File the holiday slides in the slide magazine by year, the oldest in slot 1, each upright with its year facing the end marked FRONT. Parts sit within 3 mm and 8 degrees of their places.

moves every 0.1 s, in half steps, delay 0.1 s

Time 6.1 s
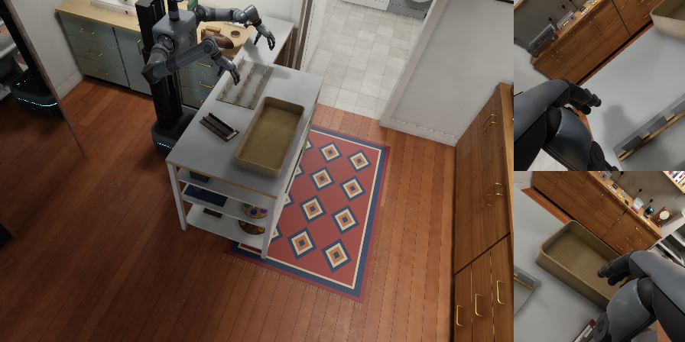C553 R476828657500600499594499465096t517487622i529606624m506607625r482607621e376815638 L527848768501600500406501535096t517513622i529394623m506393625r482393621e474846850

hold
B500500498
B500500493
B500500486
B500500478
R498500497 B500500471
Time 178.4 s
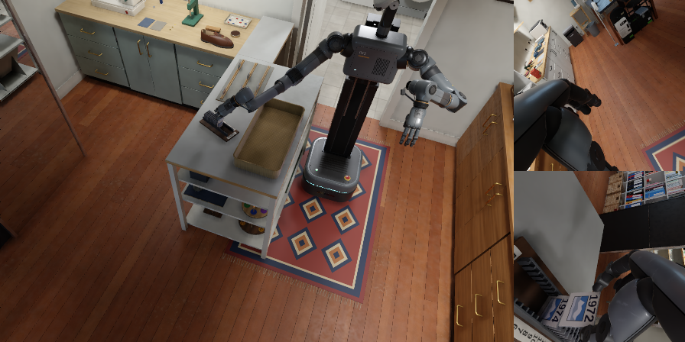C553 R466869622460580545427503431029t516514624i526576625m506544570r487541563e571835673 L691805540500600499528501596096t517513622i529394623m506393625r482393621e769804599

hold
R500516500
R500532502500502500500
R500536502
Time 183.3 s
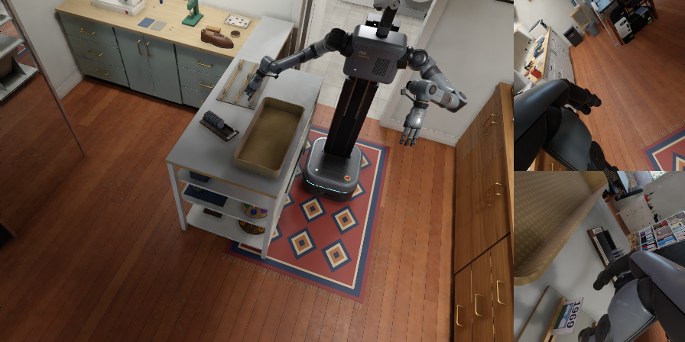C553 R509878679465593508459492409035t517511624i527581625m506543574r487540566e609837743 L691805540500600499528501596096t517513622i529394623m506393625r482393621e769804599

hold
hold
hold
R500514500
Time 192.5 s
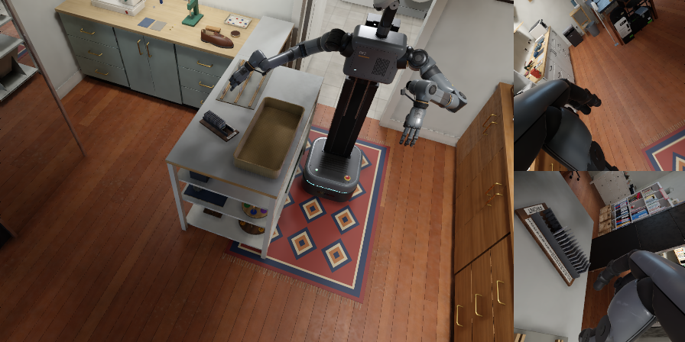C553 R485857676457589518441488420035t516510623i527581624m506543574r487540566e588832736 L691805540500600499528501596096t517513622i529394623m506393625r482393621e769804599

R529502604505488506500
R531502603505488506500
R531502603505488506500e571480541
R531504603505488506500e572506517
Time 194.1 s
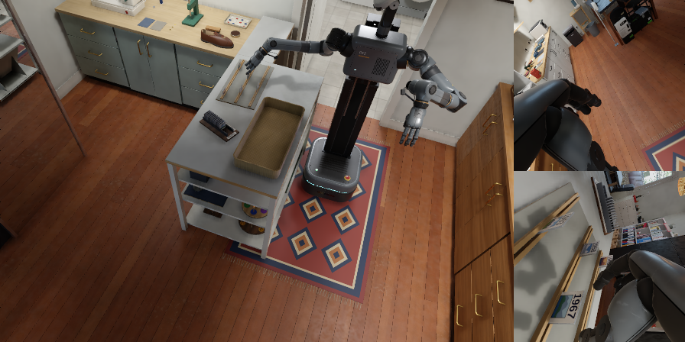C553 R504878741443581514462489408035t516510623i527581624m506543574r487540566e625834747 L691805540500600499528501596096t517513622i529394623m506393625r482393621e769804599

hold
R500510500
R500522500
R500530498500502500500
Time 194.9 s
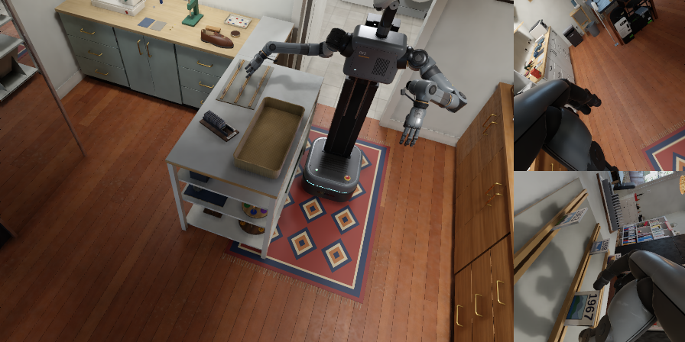C553 R504885741444581515461489408035t516510623i527581624m506543574r487540566e625836745 L691805540500600499528501596096t517513622i529394623m506393625r482393621e769804599

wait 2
Rt501503500i500497500
Rt500505500i499495500
hold
Rt500504500i500496500
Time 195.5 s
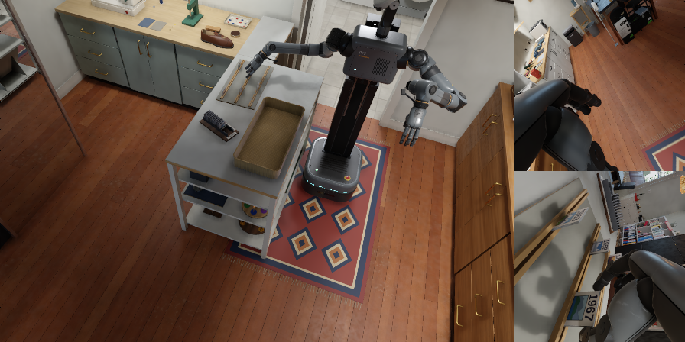C553 R504884741444581515461490408031t517513623i526578624m506543574r487540566e625836745 L691805540500600499528501596096t517513622i529394623m506393625r482393621e769804599

Rt500501500i500499500
Rt501502500i500498500m500500498r500500498
R500500500t501503500i500497500m500500497
R500484500r500500497
R496466500t500503500m500500498
R486450501i500497500m500500498r500501498
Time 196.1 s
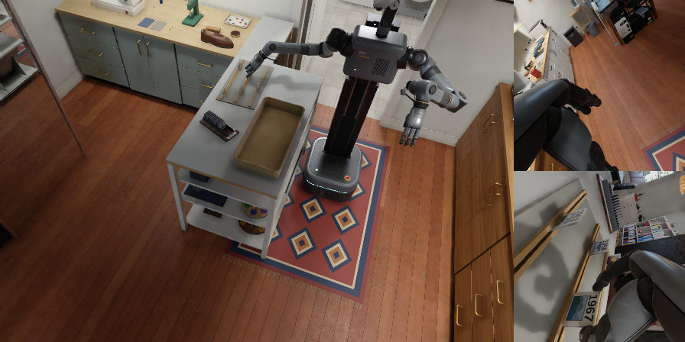C553 R504883741444581515461490408030t517514623i526577625m506543572r487540564e625836746 L691805540500600499528501596096t517513622i529394623m506393625r482393621e769804599

R474440499
R465442473502502498500
R460452440502506498500
R465474411502508500500
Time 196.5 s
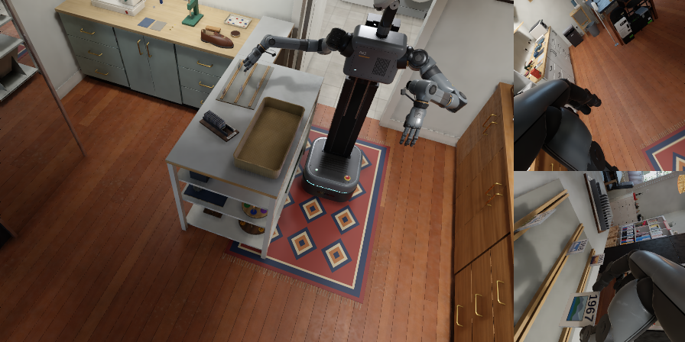C553 R499871739444582515461490409030t517514623i526577625m506543570r487541562e621832749 L691804541500600499528501596096t517513622i529394623m506393625r482393621e769804599

R471490396502510500500e472532467
R477498392504510500500e469540455
R477500392504510500500
R477500394504510500500
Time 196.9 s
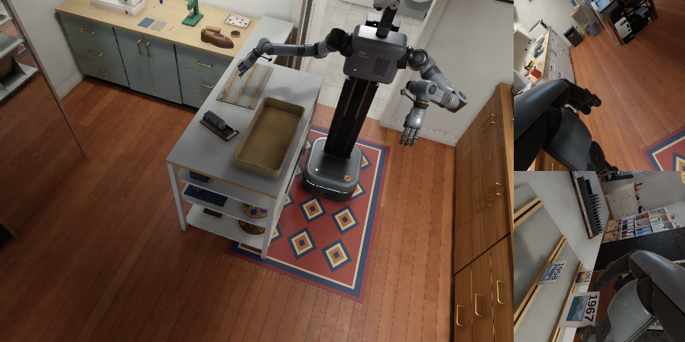C553 R492867718446582521454492411030t516514623i526577625m506543570r487541562e614838742 L691805540500600499528501596096t517513622i529394623m506393625r482393621e769804599

R475500394504510498500
R475500392504510498500
R477500392502512500500e454532426
R477498392502510500500e454528422
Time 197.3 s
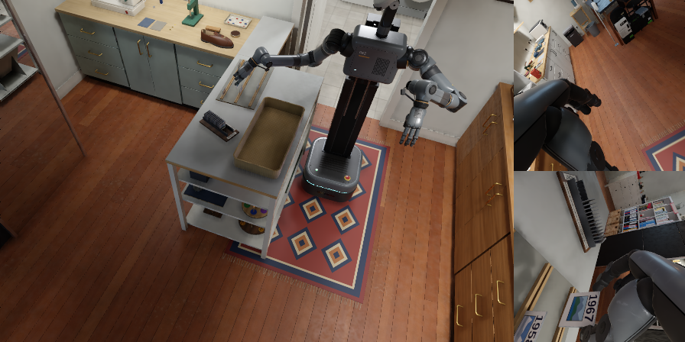C553 R487866695449582527448495415030t516514623i526577625m506543570r487541562e605845730 L691805540500600499528501596096t517513622i529394623m506393625r482393621e769804599

R477498394504510500500
R477498394504510500500
R477500394504510498500
R475500394504510500500
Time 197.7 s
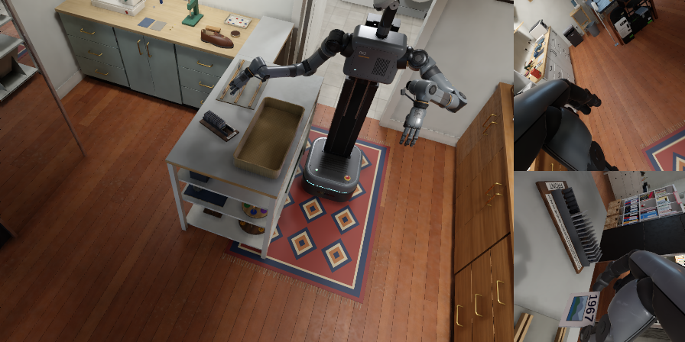C553 R482866672452582532441497419030t516514623i526577625m506543570r487541562e595850713 L691805540500600499528501596096t517513622i529394623m506393625r482393621e769804599

R477500392502510500500
R477500392502510500500
R477498392504510500500
R477498394504510498500
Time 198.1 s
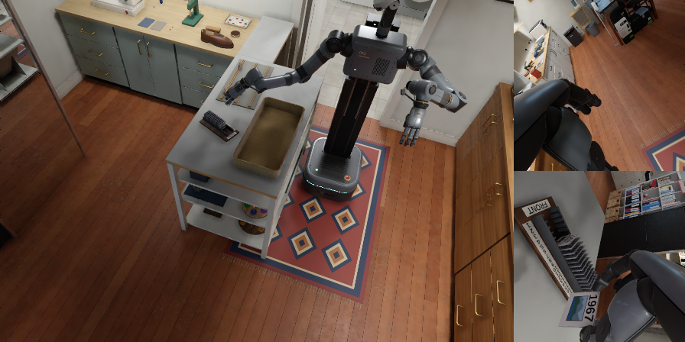C553 R477865649456582538435500424030t516514623i526577625m506543570r487541562e585849695 L691805540500600499528501596096t517513622i529394623m506393625r482393621e769804599

R477500396502510498500
R480504404502508500500
R481508415502508500500
R488520439
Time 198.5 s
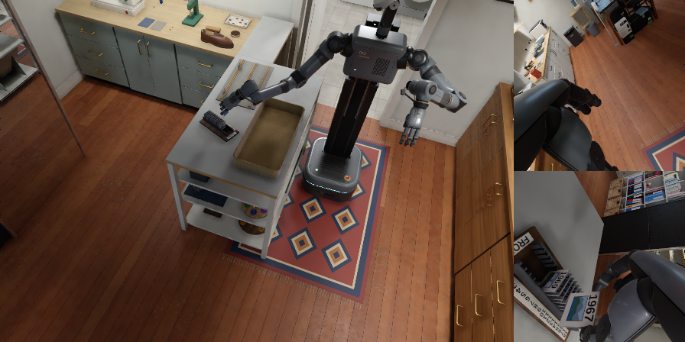C553 R472865627461581543429503430030t516514623i526577625m506543570r487541562e577842676 L691805540500600499528501596096t517513622i529394623m506393625r482393621e769804599

R492530463
R496526482
hold
hold
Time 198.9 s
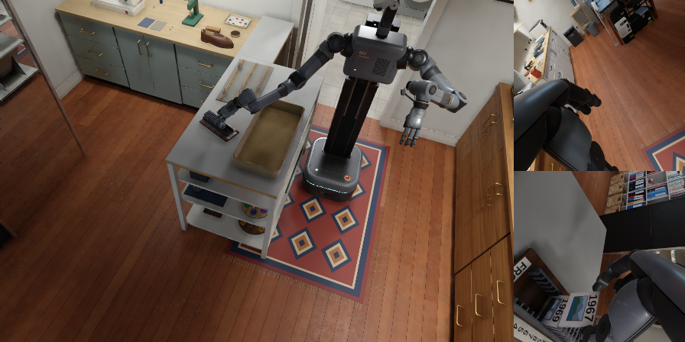C553 R470869618462581544427503431030t516514623i526577625m506543570r487541562e575838668 L691805540500600499528501596096t517513622i529394623m506393625r482393621e769804599

hold
R502514502498500502500
R502528504
R500534504
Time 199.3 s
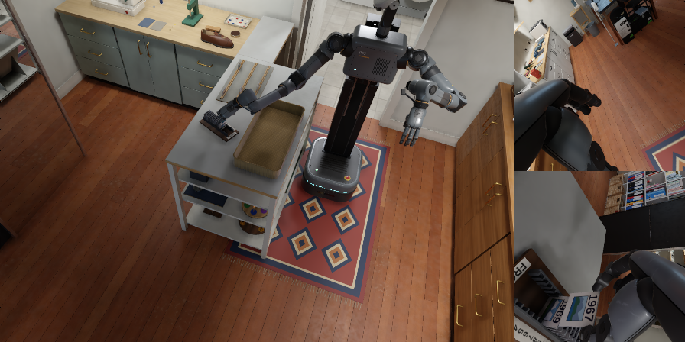C553 R470870618461581544427502431030t516514623i526577625m506543570r487541562e575838668 L691805540500600499528501596096t517513622i529394623m506393625r482393621e769804599

R500532502
R500526500
R500518500
R500510498498500502500
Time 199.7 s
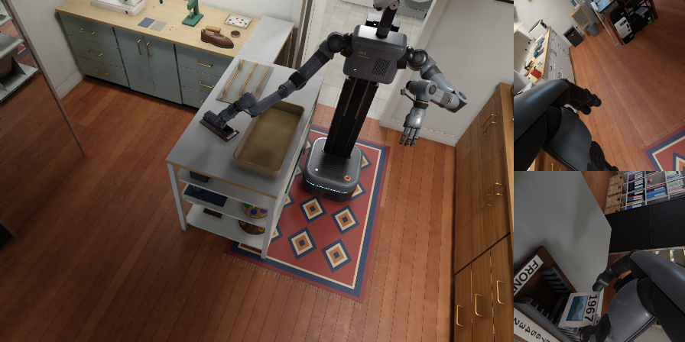C553 R470876618461581544427502431030t516514623i526577625m506543570r487541562e576839669 L691805540500600499528501596096t517513622i529394623m506393625r482393621e769804599

R500506498496500504500
R500506502493500507500
R503508506489500509500
R507512507489500509500
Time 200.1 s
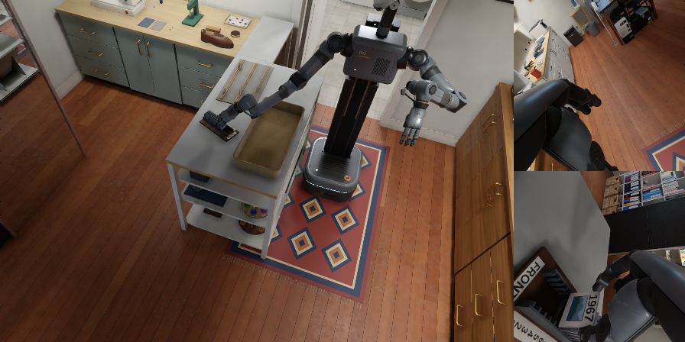C553 R470878618458581541427498431030t516514623i526577625m506543570r487541562e577840670 L691805540500600499528501596096t517513622i529394623m506393625r482393621e769804599

R507516505491500509500
R502520504493500507500
R502522504
R502520502
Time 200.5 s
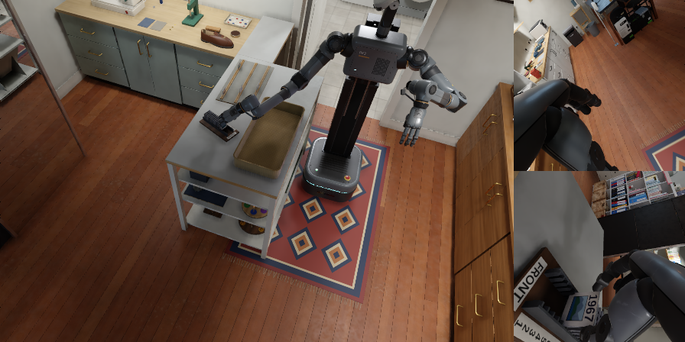C553 R471880619453581535428488432030t516514623i526577625m506543570r487541562e580844674 L691805540500600499528501596096t517513622i529394623m506393625r482393621e769804599

R500514500
hold
hold
hold
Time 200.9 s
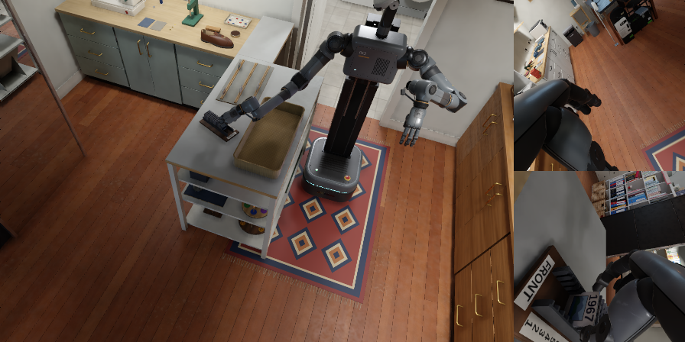C553 R471883619453581535428488432030t516514623i526577625m506543570r487541562e580844674 L691805540500600499528501596096t517513622i529394623m506393625r482393621e769804599

Rt501502500i500498500
Rt499500500i500499500
Rt500499500i500501500
Rt500498500i500502500
Rt500497500i500503500
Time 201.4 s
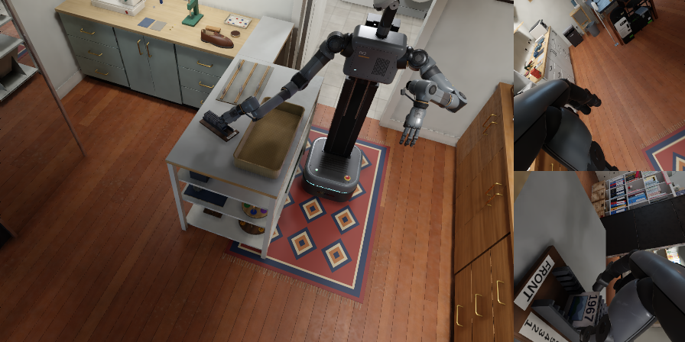C553 R471883619453581535428488432031t516513624i526578625m506543570r487541562e580844674 L691805540500600499528501596096t517513622i529394623m506393625r482393621e769804599

Rt500497500i500503500
Rt500499500i500503500m500500502r500500502
Rm500500503r500499503
R500494502m500500504r500499503
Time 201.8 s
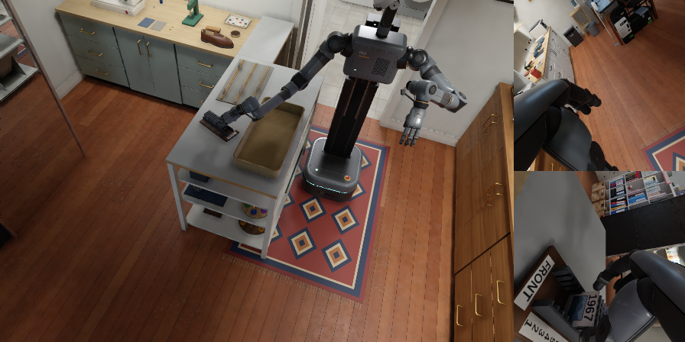C553 R471883619453581535428488432035t516511624i527581625m506543571r487541563e580844674 L691805540500600499528501596096t517513622i529394623m506393625r482393621e769804599

R501476506r500499502
R502454518
R504438540r500500501
R507436564
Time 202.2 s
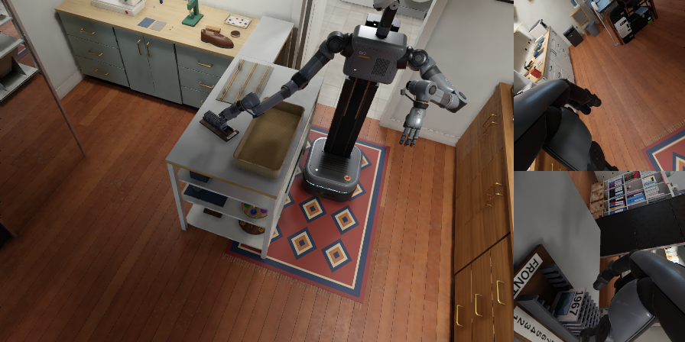C553 R471876622453581535428488432035t516511624i527582625m506543574r487540566e581845676 L691805540500600499528501596096t517513622i529394623m506393625r482393621e769804599

R508440582m500500501
R510456595500496500500
R511474605500490500500
R511490609500488500500
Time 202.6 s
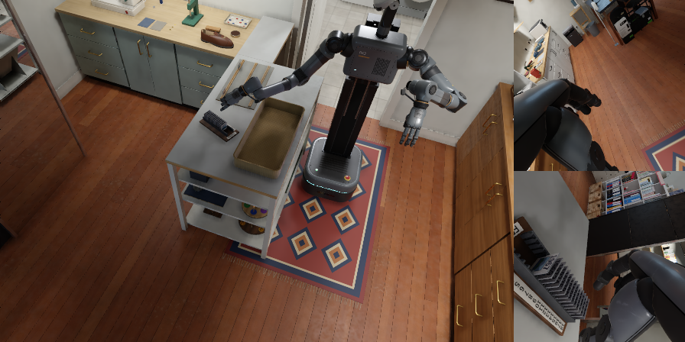C553 R474864640452581534430488430035t516511624i527582625m506543575r487540566e583847689 L691805540500600499528501596096t517513622i529394623m506393625r482393621e769804599

R511496611500488500500
R511500611502490498500
R511502611502490498500
R511504611500490500500
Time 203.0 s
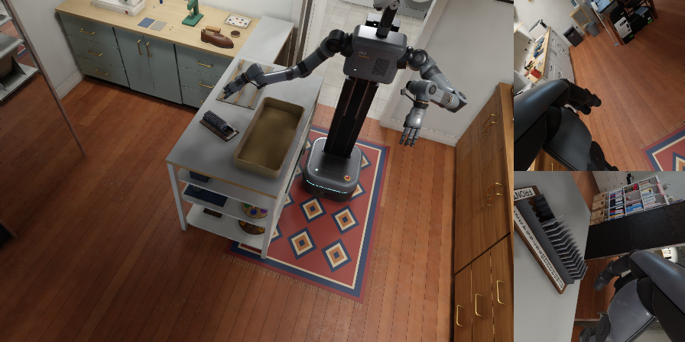C553 R476863664450581530436488424035t516511624i527582625m506543575r487540566e589848709 L691805540500600499528501596096t517513622i529394623m506393625r482393621e769804599

R513504611500490500500
R513502611500490500500
R511500611500492498500e532468573
R511502611500492498500e531464569
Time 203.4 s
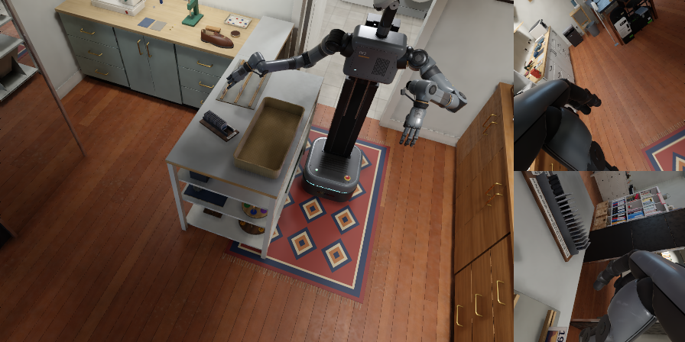C553 R479863688447581526442488419035t516511624i527582625m506543575r487540566e596844727 L691805540500600499528501596096t517513622i529394623m506393625r482393621e769804599

R511502611500490500500e531456571
R511504611500490500500e529452569
R513502611500490500500e527448564
R513502611500490498500e524446556
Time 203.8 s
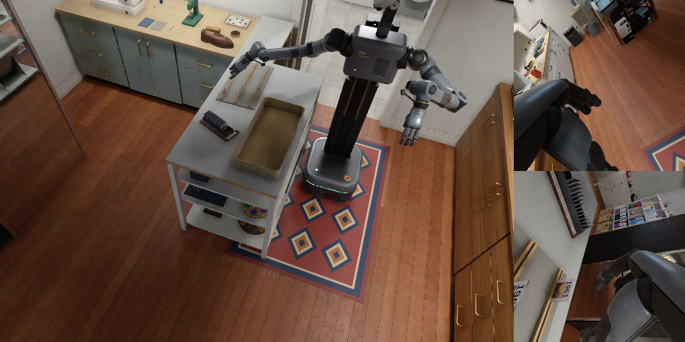C553 R481864712446581522448489415035t516511624i527582625m506543575r487540566e603835742 L691805540500600499528501596096t517513622i529394623m506393625r482393621e769804599

R511502611500490498500
R511502609500490500500
R511502609500490500500e509484513
R513508609500490498500e500498502
